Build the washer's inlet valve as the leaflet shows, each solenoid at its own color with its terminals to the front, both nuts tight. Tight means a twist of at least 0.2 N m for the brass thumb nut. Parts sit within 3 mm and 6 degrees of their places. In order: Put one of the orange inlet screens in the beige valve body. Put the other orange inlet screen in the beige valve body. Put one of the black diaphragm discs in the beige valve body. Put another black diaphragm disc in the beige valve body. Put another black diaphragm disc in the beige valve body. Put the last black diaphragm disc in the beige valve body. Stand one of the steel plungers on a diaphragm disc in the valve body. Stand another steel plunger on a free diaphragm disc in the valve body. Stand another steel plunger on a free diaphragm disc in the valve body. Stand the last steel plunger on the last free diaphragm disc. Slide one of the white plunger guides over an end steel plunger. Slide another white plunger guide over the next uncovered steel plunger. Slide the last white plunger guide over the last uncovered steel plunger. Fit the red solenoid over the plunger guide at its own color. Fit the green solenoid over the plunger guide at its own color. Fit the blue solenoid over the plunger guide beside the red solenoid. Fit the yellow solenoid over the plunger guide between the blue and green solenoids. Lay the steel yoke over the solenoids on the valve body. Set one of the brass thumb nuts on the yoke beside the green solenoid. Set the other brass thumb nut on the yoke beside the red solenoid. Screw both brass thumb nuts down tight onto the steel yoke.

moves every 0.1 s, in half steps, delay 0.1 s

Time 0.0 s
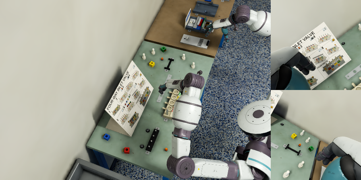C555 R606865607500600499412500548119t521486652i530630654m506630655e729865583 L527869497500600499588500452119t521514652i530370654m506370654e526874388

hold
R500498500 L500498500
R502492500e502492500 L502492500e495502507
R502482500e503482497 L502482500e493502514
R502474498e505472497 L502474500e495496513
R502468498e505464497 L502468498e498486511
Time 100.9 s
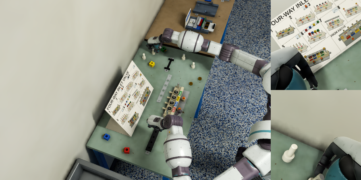C555 R499938650499600502421497561002t524541633i527571635m509555579e627885589 L500916473497600505586505449000t524456632i527431635m508444579e535878343

L551482595504516501500e474518574
L553488595506516501500e476520575
L553492595506516501500e479520577
L553500595506516501500e483524578
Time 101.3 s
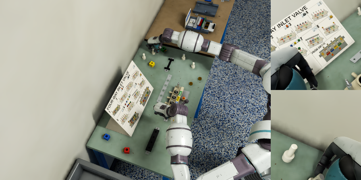C555 R499938650499600502421497561002t524541633i527571635m509555579e627885589 L511912493496600508579508440000t524456632i527431635m508444579e529882359

L550508591506516501500e489524576
L542522576504512499500
L531532556504508499500
L520548532
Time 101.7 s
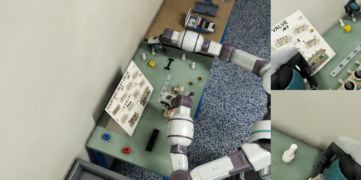C555 R499938650499600502421497561002t524541633i527571635m509555579e627885589 L520915510497599511573509433000t524456632i527431635m508444579e528887373

L509556512502502502500
L500552502
L500538500e509512494
L500520500
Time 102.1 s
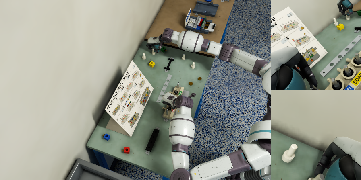C555 R499938650499600502421497561002t524541633i527571635m509555579e627885589 L522925513497599512572511432000t524456632i527431635m508444579e531892373

hold
hold
hold
hold
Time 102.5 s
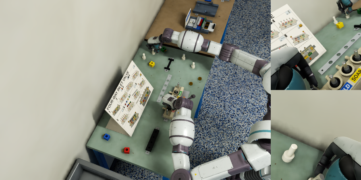C555 R499938650499600502421497561002t524541633i527571635m509555579e627885589 L522927513497599513572511432000t524456632i527431635m508444579e531892373

hold
L500502500497500503500
L500504500491500504500
L500506502489500507500
L500506502491500506500
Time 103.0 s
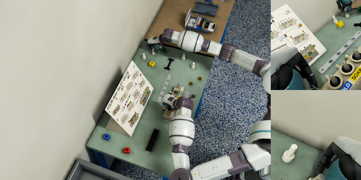C555 R499938650499600502421497561002t524541633i527571635m509555579e627885589 L522927513495599509572510431000t524456632i527431635m508444579e530892375

L502508502495500503500
L500508500
L500508498
L500506498
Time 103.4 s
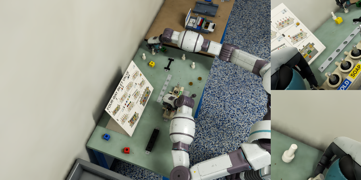C555 R499938650499600502421497561002t524541633i527571635m509555579e627885589 L522929513493600506572509431000t524456632i527431635m508444579e530892377

L500506500
L500508500
L500510500
L500510500
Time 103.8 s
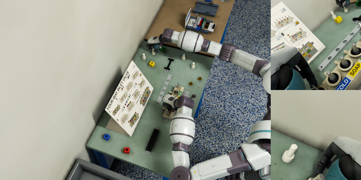C555 R499938650499600502421497561002t524541633i527571635m509555579e627885589 L522930513493600506572509431000t524456632i527431635m508444579e530893376

Rt502505499i501494497m500501500 L500508500
L500506500
hold
hold
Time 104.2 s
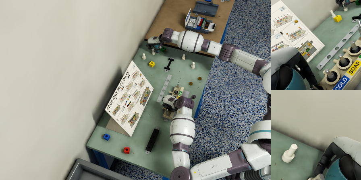C555 R499938650499600502421497561002t525541633i527571635m509556579e627885589 L522932513493600506572509431000t524456632i527431635m508444579e531893376

R501486496 L500500500t501498500i501503499
R502472489 Lt500500501i500501500
R505464468500498500500 Lt500501500i500499500
R510466444500494500500 L500500500
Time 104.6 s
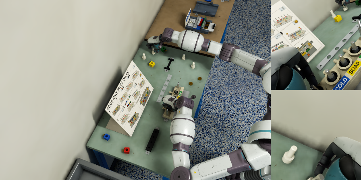C555 R499934648498600502421497561002t525541633i527571635m509556579e629885590 L522932513493600506572509431000t524457633i527431636m508444579e531893376

R514472419500488500500 Lt500501499i500499499
R516476402500484500500e551512517 Lt500501500i500499500
R519482393500480500500 Lt500505500i499494500m500500501
R518484391498478500500 L500496500t501506500i499492500m500501506
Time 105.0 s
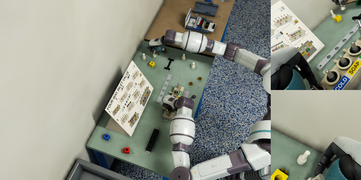C555 R502929631498600503416496554002t525541633i527571635m509556579e639888594 L522932513493600506572509431001t523459633i527429635m508444579e531894376

R518486391498478498500 L500484500t500504501i499494500m500502509
R516486392498478498500 L498470498t501500501m500502509
R518488389500476500500 L492450494m500500507e485470499
R518488389500476500500 L487438487498500498500t500501500i500498500m500499505e482460494
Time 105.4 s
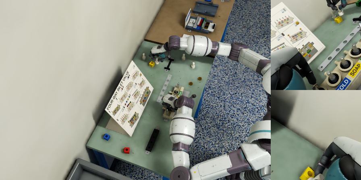C555 R506925609497600503409496540002t525541633i527571635m509556579e646891595 L522927513493600506572509431008t524463633i526422635m508447588e529891376

R518488391498478498500 L469434470t500505500i500495500e484454477
R518486391498478498500 L452444452497500497500t500508500i499492499e490456457
R518488389498478500500 L434456437497500495500t500510500i499490499m500500501e494458440
R518488389500478500500 L426466429497500495500t500509501i499491500e499462434
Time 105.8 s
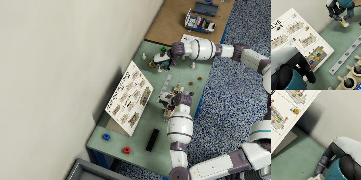C555 R510922586496600503403495525002t525541633i527571635m509556579e649892594 L514915505494600504572507431017t524468633i526415635m508446592e527882369

R518486389500478500500e498502498 L423472425497500495500t500505500e505464431
R516486390500476500500 L423480425497500495500e509466432
R516484392498476500500 L423482425497500497500e512468438
R518488391498478498500t500505498 L426490427497500497500e513474442
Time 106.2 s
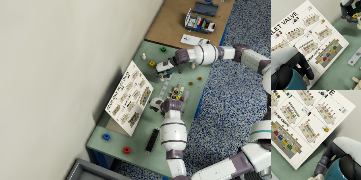C555 R513919564494600504401494509002t525541633i527571635m509556579e648893594 L499910490498600502572503431027t524475633i525408635m508446593e528874355

R518486391500478498500 L431494434497500497500e512480452
R518488391500478500500 L442502444e511486460
R516484392500478500500 L460512462
R517486394498478500500 L478518476
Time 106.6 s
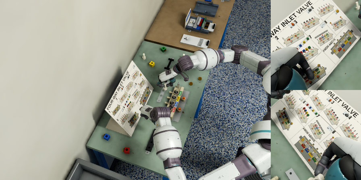C555 R517916541493600503400494494002t525541633i527571635m509556579e644895591 L485909477500600500572500431027t524475633i525408635m508446593e531871347

R517488396498480500500 L491514490
R518492399500482500500
R515498412500488500500
R511510430
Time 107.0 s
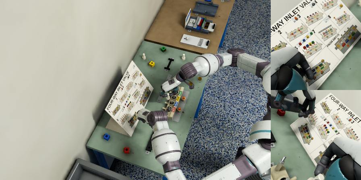C555 R520914520493600502402493480002t525541633i527571635m509556579e637899587 L483911475500600500572500431027t524475633i525408635m508446593e531872345

R507518457498498498500
R504522481
R501516494
hold
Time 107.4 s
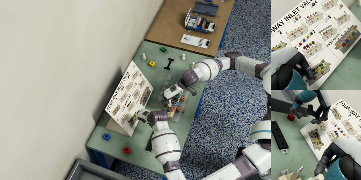C555 R522918512493600502402494479002t525541633i527571635m509556579e636902584 L483911475500600500572500431027t524475633i525408635m508446593e531872345

hold
hold
R500502502
R503504503500500502500
R503506503
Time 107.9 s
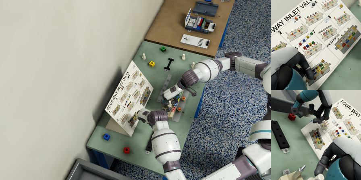C555 R522918512493600501402494479002t525541633i527571635m509556579e637902584 L483911475500600500572500431027t524475633i525408635m508446593e531872345

R500508502
R498508500
R500508500
R500508500
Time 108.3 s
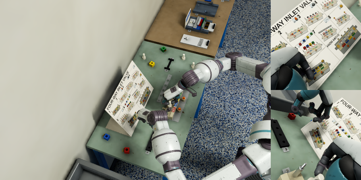C555 R522919512492600502403493479002t525541633i527571635m509556579e637902584 L484911475500600500572500431027t524475633i525408635m508446593e531872345

R500508500
R500512500
R500516500
R500520500
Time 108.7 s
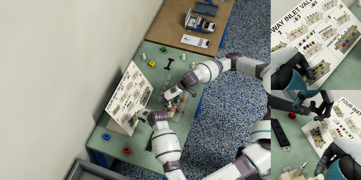C555 R522921512492600502403493479002t525541633i527571635m509556579e638903584 L483911475500600500572500431027t524475633i525408635m508446593e531872345

R500520500
R500516500
R500510500
R500506500
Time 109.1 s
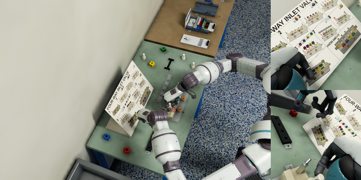C555 R522925512492600502403493479002t525541633i527571635m509556579e639905583 L483911475500600500572500431027t524475633i525408635m508446593e531872345

R500506500
hold
hold
hold
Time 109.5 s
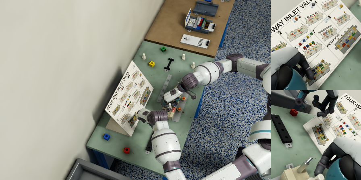C555 R522926512492600502403493479002t525541633i527571635m509556579e640905583 L483911475500600500572500431027t524475633i525408635m508446593e531872345

hold
R500502500
hold
R500504500
R500504500
R500506500
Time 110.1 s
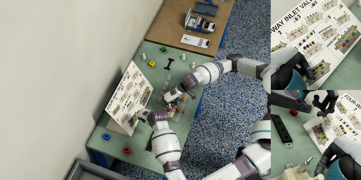C555 R522927512492600502403493479002t525541633i527571635m509556579e640905583 L483911475500600500572500431027t524475633i525408635m508446593e531872345

R500508500
R500508500e501496504
R500506500
hold
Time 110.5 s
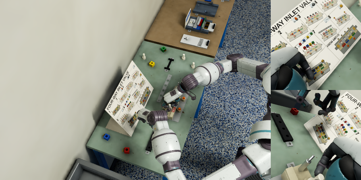C555 R522928512492600502403493479002t525541633i527571635m509556579e640905583 L483911475500600500572500431027t524475633i525408635m508446593e531872345

R500502500
R500502500
Rt499505498
hold
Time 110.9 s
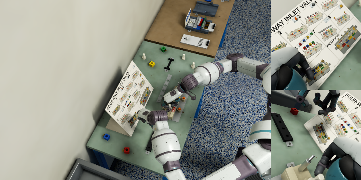C555 R522928512492600502403493479002t525541633i527571635m509556579e640905583 L484911475500600500572500431027t524475633i525408635m508446593e531872345

Rt500503499i501496498
R500500500t500501499i500498499
R500498500t501500500i500501500
Rt501499500
Ri500501500
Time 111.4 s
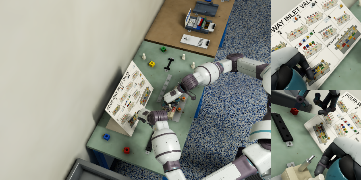C555 R522928512492600502403493479004t525540633i527572636m509556579e640905583 L483911475500600500572500431027t524475633i525408635m508446593e531872345

Rt500498500i500501500
Rt500496500i500503500
Rt500493500i499508500m500499504
R500498500t500496500m500500507
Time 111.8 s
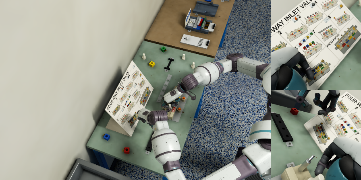C555 R522928512492600502403493479008t525537633i527575636m509556579e640905583 L483911475500600500572500431027t524475633i525408635m508446593e531872345

R500484500t500499500m500500507
R500468502t499500500i499502500m500500507
R496460509m500499506
R493462522m500499505
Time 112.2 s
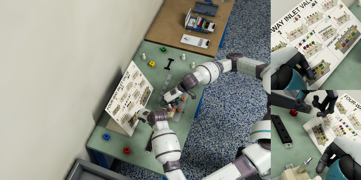C555 R522924512492600501403493479013t524535633i526581636m509555588e639903584 L483911475500600500572500431027t524475633i525408635m508446593e531872345

R485468551500506500500m500499503
R477480577500510500500m500500502
R469492597500516498500
R465498607500522498500
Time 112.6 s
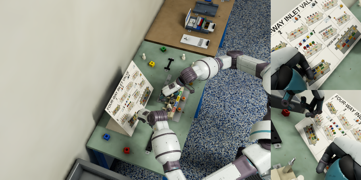C555 R518919524493600502402493483013t524534633i526582636m509554592e640899588 L483911475500600500572500431027t524475633i525408635m508446593e531872345

R464502611500524498500
R466506610500524500500
R466504610500524500500e507484513
R466506610500524500500e500484510
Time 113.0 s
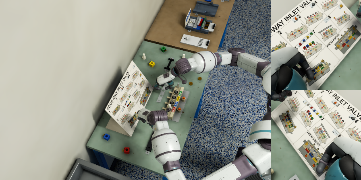C555 R511919547494600502400494500013t524534633i526582636m509555593e641896590 L483911475500600500572500431027t524475633i525408635m508446593e531872345

R464504611500526500500e495484507
R464506611500526500500
R464504611502524500500
R466506610502524500500
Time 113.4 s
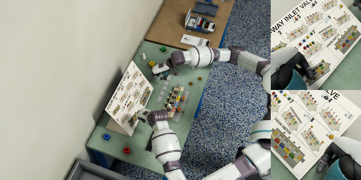C555 R503920570496600502402495518013t524534633i526582636m509555593e639893591 L483911475500600500572500431027t524475633i525408635m508446593e531872345

R466506610500524500500
R466504610500524502500
R464506611500524502500
R463506609502526500500
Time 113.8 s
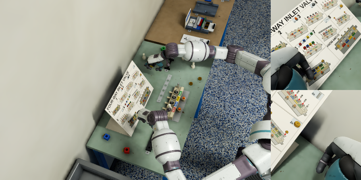C555 R496921593497600502406496535013t524534633i526582636m509555593e634890590 L483911475500600500572500431027t524475633i525408635m508446593e531872345

R464504611502526500500
R463506609502524500500e455474492
R466506610500524502500e450470489
R465506607500522502500e445468484
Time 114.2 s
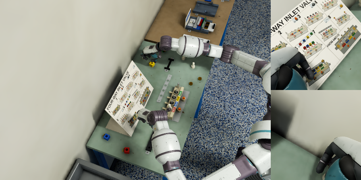C555 R489923617498600501414498551013t524534633i526582636m509555593e624885588 L483911475500600500572500431027t524475633i525408635m508446593e531872345

R467510598502518502500
R472520584502512500500
R479524558502506502500
R487522534
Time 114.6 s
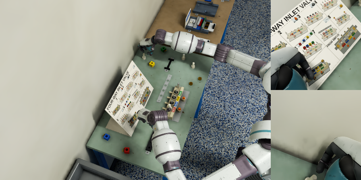C555 R483926636498600500420499560013t524534633i526582636m509555593e613879584 L483911475500600500572500431027t524475633i525408635m508446593e531872345

R495516513504502501500
hold
hold
hold
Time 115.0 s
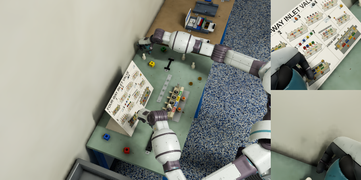C555 R482928639498600502421497561013t524534633i526582636m509555593e612879583 L484911475500600500572500431027t524475633i525408635m508446593e531872345

hold
hold
R498508498
R495514497
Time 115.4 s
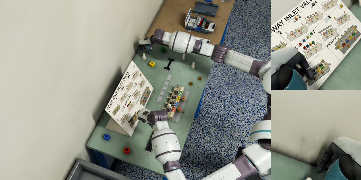C555 R482928639498600502421497561013t524534633i526582636m509555593e612879583 L483911475500600500572500431027t524475633i525408635m508446593e531872345

R493522495
R491526496
R491530496
R493528497
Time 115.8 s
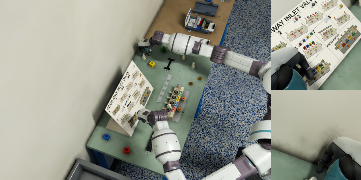C555 R480934638498600502421497561013t524534633i526582636m509555593e609881580 L483911475500600500572500431027t524475633i525408635m508446593e531872345

R498524498
R500520500t500502500i500498500
R500514500t500505500i501495500
Ri501494500
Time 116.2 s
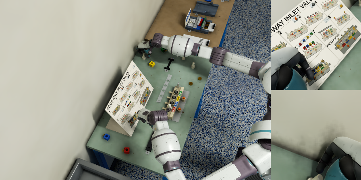C555 R480938638498600502421497561010t524536633i526580636m509555593e609882579 L484911475500600500572500431027t524475633i525408635m508446593e531872345

R500502498i501494500
Ri500494500
R500502500t500501500i500495500
Rt500503500i501494500
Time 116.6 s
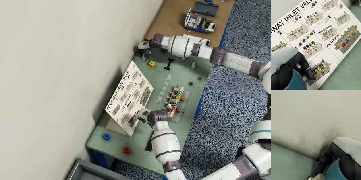C555 R480938638498600502421497561004t524539633i527573636m509555593e609882579 L483911475500600500572500431027t524475633i525408635m508446593e531872345

Rt500500499i500499499
Rt501502499i501498498m500500498
Rt501504498i501496497m500499496
hold
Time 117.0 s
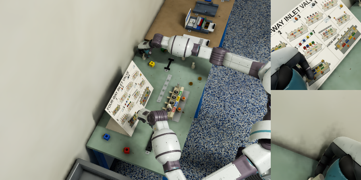C555 R480939638498600502421497561003t524540633i527571635m509554591e609882579 L483911475500600500572500431027t524475633i525408635m508446593e531872345

Rt500506498i500494498m500500496
Rm500500496
R500496500i501495498m500500496
R502482498m500500496
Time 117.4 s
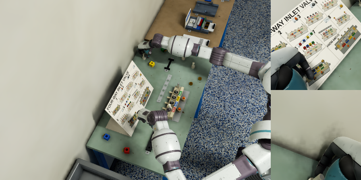C555 R480938638498600502421497561002t524540633i527571636m509554586e609882579 L483911475500600500572500431027t524475633i525408635m508446593e531872345

R504464491500498500500m500500496
R512450473500494500500
R523448450500490500500m500500496
R532454423500484498500e561516533
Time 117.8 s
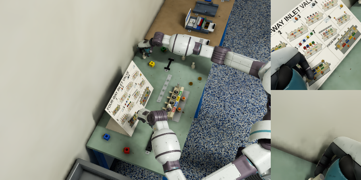C555 R481931634497600502419497559002t524540633i527571636m509554582e612882582 L483911475500600500572500431027t524475633i525408635m508446593e531872345

R538460407500478498500e565518534
R542470396500476498500m500502499e566520528
R543478394498474498500e560520521
R543484392498474498500e553516517
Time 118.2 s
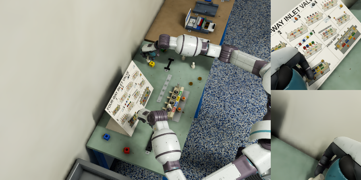C555 R490922612497600503410496544002t524540633i527571636m509556579e628887589 L483911475500600500572500431027t524475633i525408635m508446593e531872345

R543488392498474498500
R545490391498474498500
R543490392498474498500
R543492392500474498500
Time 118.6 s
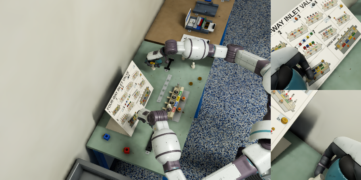C555 R499919590496600503404496527003t524540633i527571636m509556579e638891592 L483911475500600500572500431027t524475633i525408635m508446593e531872345

R543492392500474498500
R545492391498474498500
R543490392498474498500e522504507
R543492392498474498500e517502504
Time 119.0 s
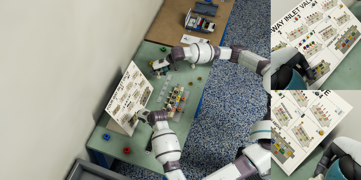C555 R508917567496600503401495509003t524540633i527571636m509556579e644893593 L483911475500600500572500431027t524475633i525408635m508446593e531872345

R543490392500474498500e513504501
R542490390500474500500e508508498
R544492389500474500500
R543494392498474498500
